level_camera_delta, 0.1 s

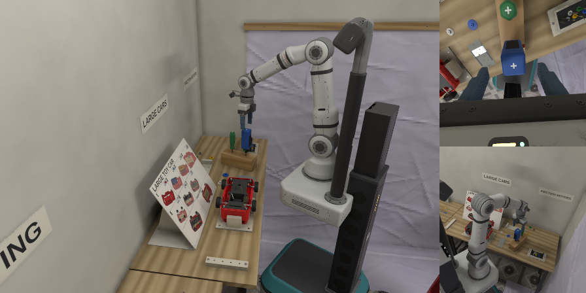R 126 611 1462, 0 100 0, 50 0 87, 74. Camera 867, -1 45 89, 100 2 0

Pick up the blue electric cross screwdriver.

R500501500
